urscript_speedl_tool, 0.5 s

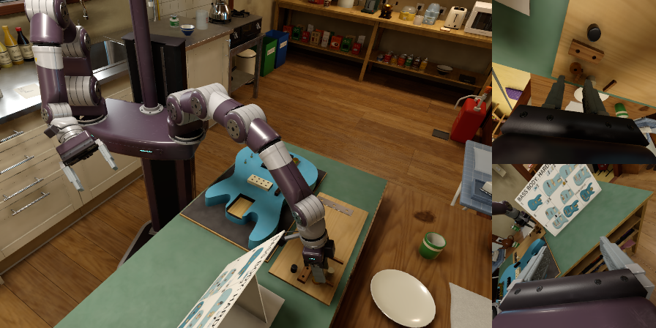R -376 595 676, 61 49 -62, -79 37 -49, 94. L 258 769 518, 32 94 -12, 35 -1 94, 36. Base. Camera 1684, 4 61 79, 100 -6 0

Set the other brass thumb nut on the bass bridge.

speedl(in_tool([0.000, 0.000, 0.000, 0.00, 0.00, 0.00]), a=5) # right
rq_move(0) # right
speedl(in_tool([0.006, 0.003, 0.015, 0.00, 0.00, 0.00]), a=5) # left
rq_move(159) # left
set_base([0.000, 0.000, 0.000])
